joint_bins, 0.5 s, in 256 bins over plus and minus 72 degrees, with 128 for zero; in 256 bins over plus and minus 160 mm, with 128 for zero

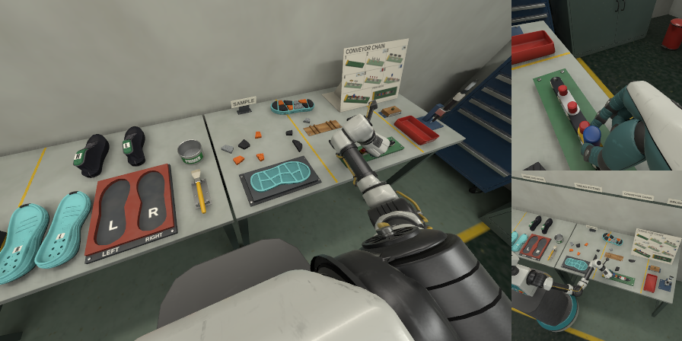R joints 12 45 80 -5 -96 139, 383 -679 62, 36 -42 -83, -75 -66 1, 11, tips 15 27 124, 15 61 126, 7 45 62, -10 42 56, -22 41 51. Torso joints 332. Base. Camera 82 -32 601, 53 -21 -82, -35 -94 1

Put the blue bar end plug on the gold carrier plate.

128 128 128 128 128 128 54 128 123 128 128 138 129 128 127 133 128 127 133 128 127 131 128 128 128 128
